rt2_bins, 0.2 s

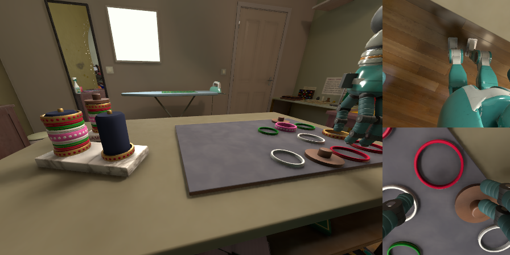R 205 -535 74, 1 1 -100, -47 88 0, 69, tips 0 -44 145, 12 43 147, -12 43 147. L 327 179 303, 0 0 -100, 0 -100 0, 126, tips 0 75 145, 12 -74 147, -12 -74 147. Base. Head -34 20. Camera 180 -52 191, 78 -53 -34, -56 -83 0

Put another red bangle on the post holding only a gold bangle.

0 119 114 122 127 127 129 114 128 128 128 128 128 128 128 128 128 128 128 128 128 128 128 0 128 128 128 128 128 128 128 128 128 128 128 128 128 128
